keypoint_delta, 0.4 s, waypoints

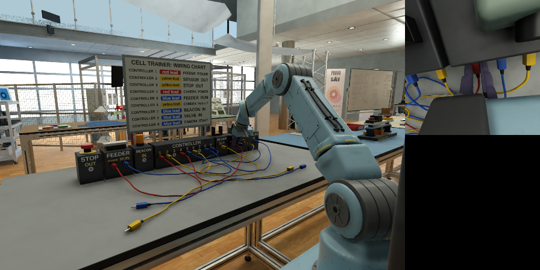R 154 232 1102, -24 90 36, 83 0 56, 13. Base. Camera 293, 0 17 99, 100 1 0

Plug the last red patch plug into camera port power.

R500500500487499492512499509 B500500500
